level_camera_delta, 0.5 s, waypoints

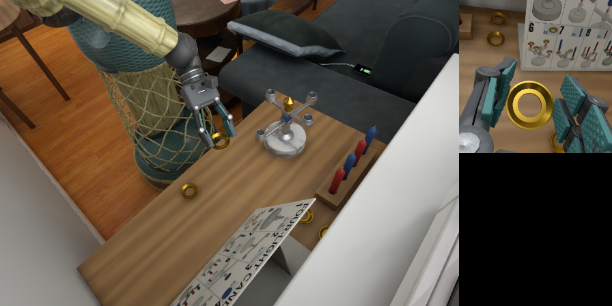R -74 531 455, 36 68 -64, -87 -1 -49, 53. Base. Camera 752, -7 80 60, 100 9 0

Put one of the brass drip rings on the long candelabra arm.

R599511560501470500492 B500500500
